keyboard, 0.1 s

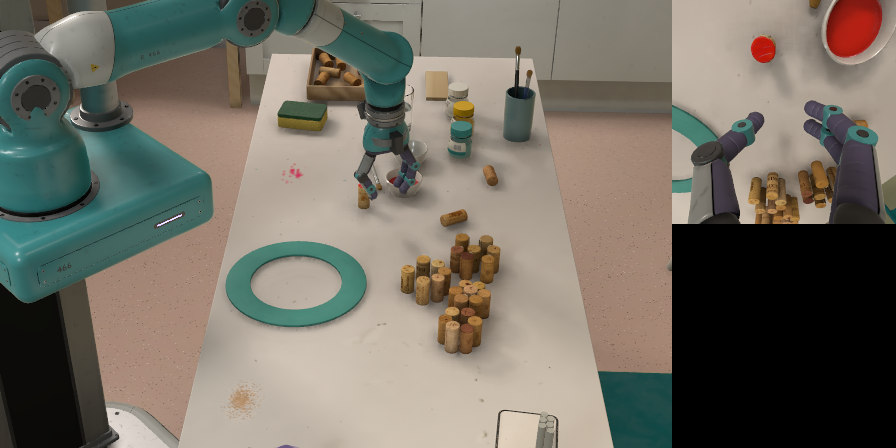R 75 937 1504, 4 100 3, 90 -5 44, 35, tips 0 -25 122, 10 24 123, -10 24 123. Camera 1000, 0 56 83, 100 1 0

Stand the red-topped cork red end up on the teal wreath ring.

> a1 w2 e1 x2
